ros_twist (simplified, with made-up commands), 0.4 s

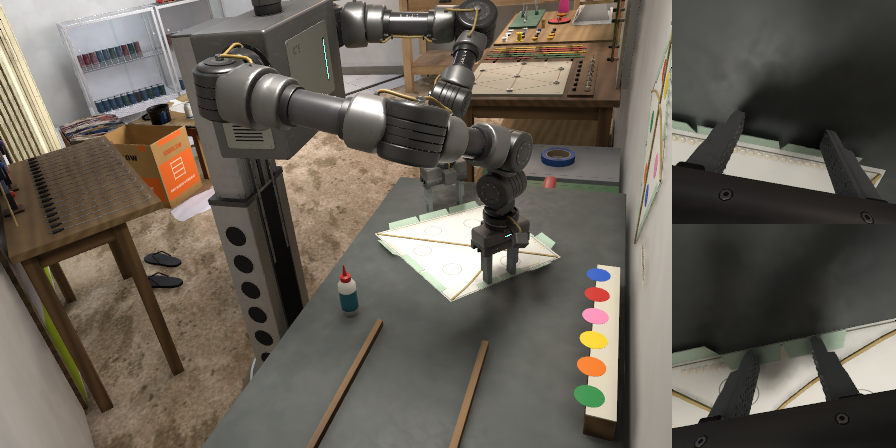R 559 -138 14, 0 0 -100, -72 -70 0, 50. L 389 132 18, 0 0 -100, 81 59 0, 74. Base. Camera 651 -1077 713, -38 78 -50, 92 36 -14

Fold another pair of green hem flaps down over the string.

right_twist: {linear: {x: 0.000, y: 0.000, z: 0.000}, angular: {x: 0.00, y: 0.00, z: 0.00}}
right_gripper: {position: 0.050}
left_twist: {linear: {x: 0.037, y: -0.050, z: 0.004}, angular: {x: 0.01, y: -0.01, z: 0.00}}
left_gripper: {position: 0.074}
cmd_vel: {linear: {x: 0.000, y: 0.000}, angular: {z: 0.000}}
